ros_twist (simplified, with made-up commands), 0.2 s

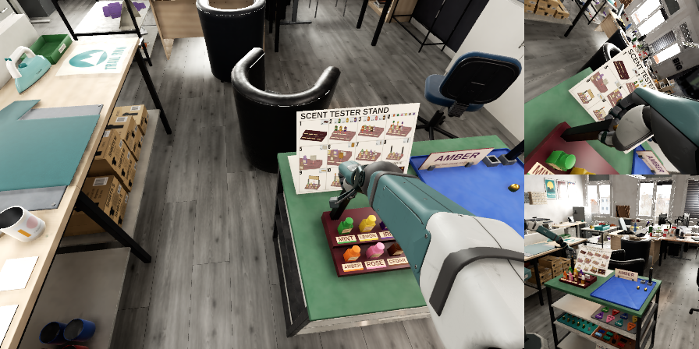R 201 616 203, 21 1 -98, -5 100 0, 19, tips 15 30 124, 21 63 125, 4 64 125. Base. Head 87 53. Camera -56 248 776, 3 60 -80, 100 -5 0

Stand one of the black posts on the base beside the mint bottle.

twist: {linear: {x: -0.007, y: 0.002, z: -0.025}, angular: {x: 0.00, y: 0.00, z: 0.00}}
gripper: {position: 0.004}
thumb: {thumb_x: 0.000, thumb_y: 0.000, thumb_z: 0.000}
index: {index_x: 0.000, index_y: 0.000, index_z: 0.000}
middle: {middle_x: 0.000, middle_y: 0.000, middle_z: 0.000}
cmd_vel: {linear: {x: 0.000, y: 0.000}, angular: {z: 0.00}}
head: {pan: 0.00, tilt: 0.00}
